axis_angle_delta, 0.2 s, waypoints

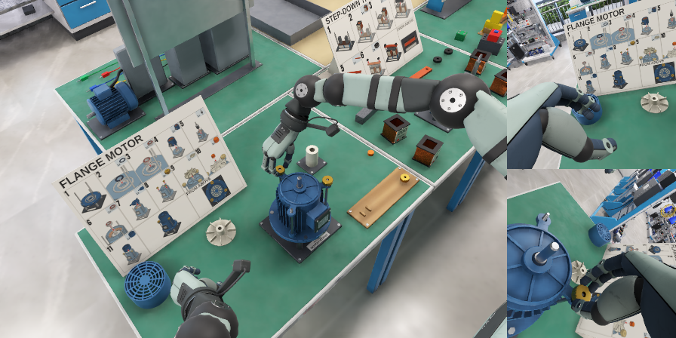R 631 -81 190, 1 0 -100, 10 99 0, 18, tips 13 25 104, 20 55 105, 5 56 105, -9 34 52. L 503 226 229, 22 -46 -86, -90 -43 0, 38, tips 13 -14 104, 20 -65 106, 5 -65 106, -8 -34 56. Base. Camera 179 297 902, 53 -35 -77, -64 -76 -10

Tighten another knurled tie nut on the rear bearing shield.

right position: 0.1 0.0 0.0; rotation: 0.03 0.00 -1.00 19.5; gripper: 0.3; thumb: 0.1 1.2 -0.4; index: -0.1 -0.6 -0.2; middle: 0.0 -0.7 -0.3; ring: 0.0 0.0 -0.2
left position: 0.0 0.0 0.0; rotation: 0.99 0.13 -0.10 0.1; gripper: 3.8; thumb: 0.0 0.0 0.0; index: 0.0 0.0 0.0; middle: 0.0 0.0 0.0; ring: 0.0 0.0 0.0
base: 0.0 0.0 0.0
